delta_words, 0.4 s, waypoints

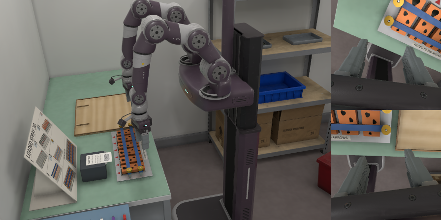R -222 848 1662, 1 100 0, -41 0 91, 60. L -144 849 1277, -1 100 0, -45 0 89, 60. Base. Camera 1031, -3 48 88, 100 5 0

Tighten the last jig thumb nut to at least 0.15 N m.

done
